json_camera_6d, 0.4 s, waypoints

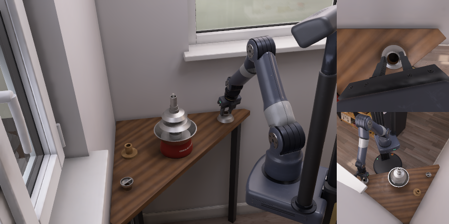R 307 2 1953, -8 63 77, 92 -25 30, 38. Camera 1102, -6 -85 -53
{"arm": {"position": [0.307, 0.002, 1.953], "rotation": [-0.381, -0.732, 0.565, 0.921, -0.251, 0.298], "gripper": 0.038}}

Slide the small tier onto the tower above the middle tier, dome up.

{"arm": {"position": [0.237, -0.075, 1.839], "rotation": [-0.461, -0.708, 0.535, 0.881, -0.296, 0.368], "gripper": 0.029}}
